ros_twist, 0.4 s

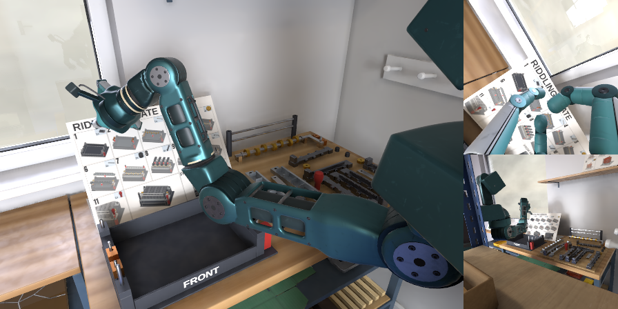R 539 500 296, 77 49 -42, 63 -69 35, 10, tips 0 0 153, 17 10 112, -17 10 113. Base. Camera -205 324 562, 87 -15 -46, -18 -98 -1

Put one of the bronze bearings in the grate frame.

twist: {linear: {x: 0.116, y: -0.015, z: 0.096}, angular: {x: -0.43, y: -1.02, z: 0.33}}
gripper: {position: 0.010}
thumb: {thumb_x: 0.000, thumb_y: 0.000, thumb_z: 0.000}
index: {index_x: 0.000, index_y: 0.000, index_z: 0.000}
middle: {middle_x: 0.000, middle_y: 0.000, middle_z: 0.000}
cmd_vel: {linear: {x: 0.000, y: 0.000}, angular: {z: 0.000}}
